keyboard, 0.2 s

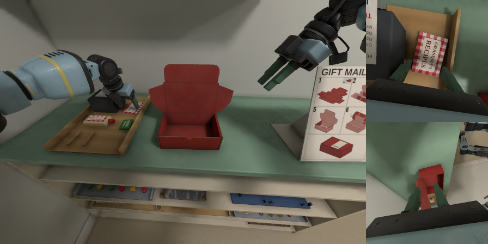R 251 157 365, -50 86 1, -4 -1 -100, 34. L -263 335 515, 6 95 31, 98 -1 -18, 76. Base. Camera 381, 0 65 76, 100 0 0

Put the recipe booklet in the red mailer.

L> f9
